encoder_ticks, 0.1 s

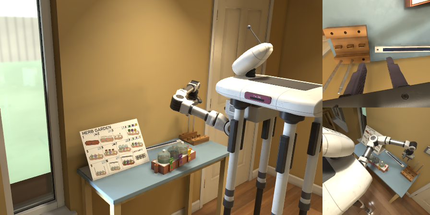R joints -31 104 82 96 83 94 105, 760 -163 256, 14 2 -99, -14 99 0, 40. Torso joints 681. Base. Camera -710 1349 900, 74 -62 -28, -64 -77 3
1699,3229,2986,3140,2996,3116,3248,40,681,0,0,2048

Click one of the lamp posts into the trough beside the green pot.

1795,3235,3012,3025,3021,3108,3271,40,680,0,0,2048
